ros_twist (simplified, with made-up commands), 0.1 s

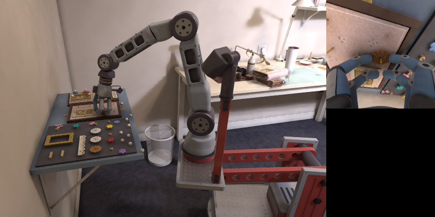R 799 7 839, 21 16 -97, -58 81 1, 34, tips 18 -25 131, 18 25 131, -18 12 127, -18 -11 127. Base. Camera 387 1019 1382, 9 -89 -44, -99 -11 0

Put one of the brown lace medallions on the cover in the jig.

twist: {linear: {x: 0.000, y: 0.000, z: 0.006}, angular: {x: 0.00, y: 0.00, z: 0.00}}
gripper: {position: 0.019}
thumb: {thumb_x: 0.000, thumb_y: -0.031, thumb_z: 0.017}
index: {index_x: 0.000, index_y: 0.054, index_z: 0.024}
middle: {middle_x: 0.000, middle_y: 0.000, middle_z: 0.000}
ring: {ring_x: 0.000, ring_y: 0.000, ring_z: 0.000}
cmd_vel: {linear: {x: 0.000, y: 0.000}, angular: {z: 0.00}}
